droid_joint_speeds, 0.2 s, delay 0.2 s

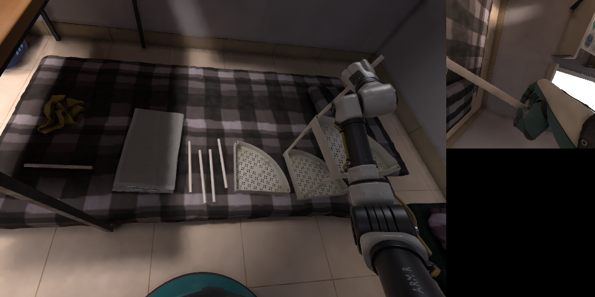R joints 55 41 67 3 -30 -37, 701 -676 596, 30 -86 -41, 95 30 5, 0, tips 17 36 105, 19 57 107, 6 44 65, -10 40 59, -21 38 54. Torso joints 13. Base. Head -17 32. Camera 315 -31 1018, 44 -25 -86, -26 -96 14

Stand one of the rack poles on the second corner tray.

[-0.28, -0.04, 0.12, -1.13, 0.19, 0.87, 1.00, 0.000, 0.000, 0.000, 0.000, 0.000, 0.000, 0.000, 0.000, 0.000, 0.000, 0.000, 0.000, 0.000, 0.000, 0.000, 0.000, 0.000, 0.000, 0.00, 0.00, 0.00]
